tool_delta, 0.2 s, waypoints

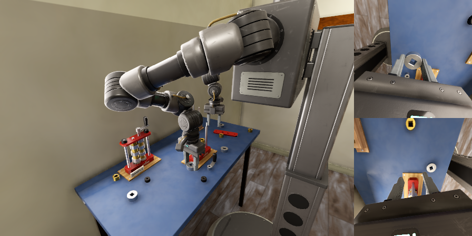R 204 403 902, 0 100 -1, 90 0 -44, 49. L 41 449 582, 0 100 0, -68 0 73, 42. Base. Camera 553, -2 37 93, 100 5 0

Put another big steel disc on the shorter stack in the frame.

R560510537500500477500 L439510479500500496489 B500500500
